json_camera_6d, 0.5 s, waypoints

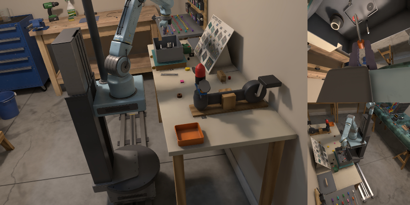R 79 -491 1747, -1 83 56, -30 53 -79, 12. Base. Camera 1539, -11 -85 -52
{"arm": {"position": [0.079, -0.491, 1.747], "rotation": [0.953, 0.182, -0.244, -0.304, 0.534, -0.789], "gripper": 0.012}, "base": [0.000, 0.000, 0.000]}

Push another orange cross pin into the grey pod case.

{"arm": {"position": [0.034, -0.492, 1.834], "rotation": [0.981, -0.192, -0.019, 0.084, 0.515, -0.853], "gripper": 0.000}, "base": [0.000, 0.000, 0.000]}
